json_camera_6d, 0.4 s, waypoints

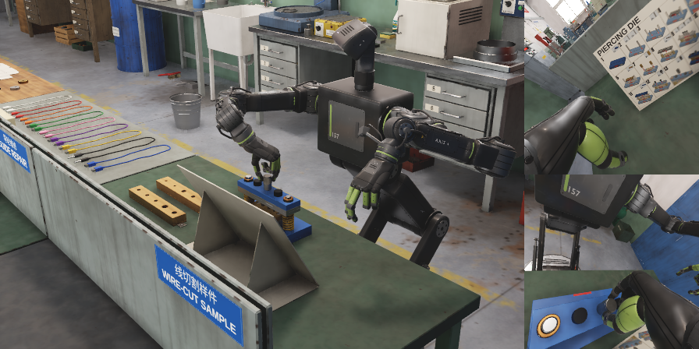R 15 9 1877, 2 91 42, 100 0 -5, 10, tips 14 29 124, 16 66 126, 6 43 73, -10 40 64, -21 39 58. L 259 91 1578, 3 91 41, 77 -28 57, 68, tips 15 -5 124, 24 -88 126, 6 -89 125, -10 -40 66, -21 -39 59. Base. Camera 939, -3 -91 -41
{"right": {"position": [0.015, 0.009, 1.877], "rotation": [0.042, -0.418, 0.907, 0.999, -0.001, -0.047], "gripper": 0.010, "thumb": [0.014, 0.029, 0.124], "index": [0.016, 0.066, 0.126], "middle": [0.006, 0.043, 0.073], "ring": [-0.010, 0.040, 0.064], "little": [-0.021, 0.039, 0.058]}, "left": {"position": [0.259, 0.091, 1.578], "rotation": [-0.634, -0.298, 0.714, 0.773, -0.280, 0.569], "gripper": 0.068, "thumb": [0.015, -0.005, 0.124], "index": [0.024, -0.088, 0.126], "middle": [0.006, -0.089, 0.125], "ring": [-0.010, -0.040, 0.066], "little": [-0.021, -0.039, 0.059]}, "base": [0.000, 0.000, 0.000]}

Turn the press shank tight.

{"right": {"position": [0.015, 0.009, 1.878], "rotation": [0.769, -0.280, 0.575, 0.639, 0.306, -0.706], "gripper": 0.000, "thumb": [0.016, 0.040, 0.121], "index": [0.017, 0.055, 0.123], "middle": [0.006, 0.043, 0.069], "ring": [-0.010, 0.040, 0.060], "little": [-0.021, 0.040, 0.055]}, "left": {"position": [0.259, 0.091, 1.579], "rotation": [-0.634, -0.296, 0.714, 0.773, -0.280, 0.570], "gripper": 0.068, "thumb": [0.015, -0.005, 0.124], "index": [0.024, -0.089, 0.125], "middle": [0.006, -0.089, 0.125], "ring": [-0.010, -0.040, 0.066], "little": [-0.021, -0.039, 0.059]}, "base": [0.000, 0.000, 0.000]}
